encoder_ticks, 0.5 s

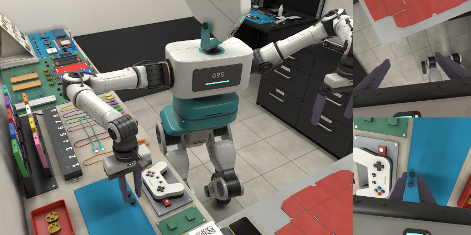R joints 119 66 -114 94 -78 91 13, 458 -402 45, 0 0 -100, 22 -97 0, 30. L joints -30 132 44 97 126 -92 33, 429 313 176, 0 0 -100, 0 -100 0, 128. Torso joints 208. Base. Camera 1082 -444 766, -78 23 -57, 28 96 0
3396,2796,745,3118,1155,3084,2197,30,1712,3547,2548,3148,3480,1006,2425,128,208,0,0,2048

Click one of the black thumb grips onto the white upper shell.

3374,2803,741,3131,1141,3057,2202,30,1712,3547,2548,3148,3480,1006,2425,128,208,0,0,2048
